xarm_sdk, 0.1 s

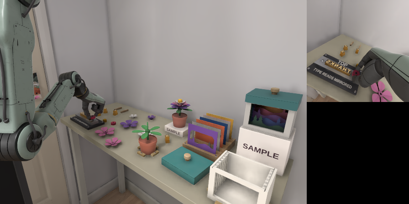R 179 365 64, -17 22 -96, 79 61 0, 10, tips 20 37 149, 21 77 150, 8 54 76, -14 52 67. Base. Camera 347 -583 419, 16 94 -30, 98 -17 -1
arm.set_servo_cartesian([178.9, 365.0, 63.8, 179.9, -16.1, 127.5])
arm.set_gripper_position(72)
arm.move_thumb(20.1, 36.5, 148.9)
arm.move_index(20.9, 76.7, 149.7)
arm.move_middle(8.3, 54.0, 75.9)
arm.move_ring(-14.3, 52.2, 67.5)
base.move(0.0, 0.0, 0.0)

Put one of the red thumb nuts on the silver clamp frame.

arm.set_servo_cartesian([179.5, 365.3, 58.0, 180.4, -16.0, 127.4])
arm.set_gripper_position(0)
arm.move_thumb(22.0, 50.4, 145.3)
arm.move_index(22.2, 64.9, 146.6)
arm.move_middle(8.2, 53.8, 76.2)
base.move(0.2, 0.0, 0.0)
